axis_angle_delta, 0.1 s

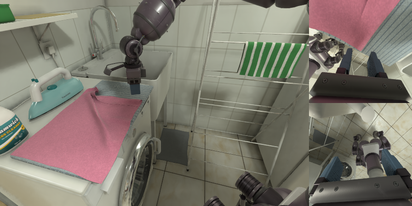R 453 73 1070, 0 0 -100, 0 -100 0, 94. L -250 644 936, 0 -1 -100, 40 92 -1, 39. Camera -451 108 1260, 39 72 -58, 87 -49 -2

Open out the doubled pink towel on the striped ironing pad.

right position: 0.0 0.0 0.0
left position: -0.6 -0.5 -1.2; rotation: -0.01 0.00 1.00 8.3; gripper: 3.7
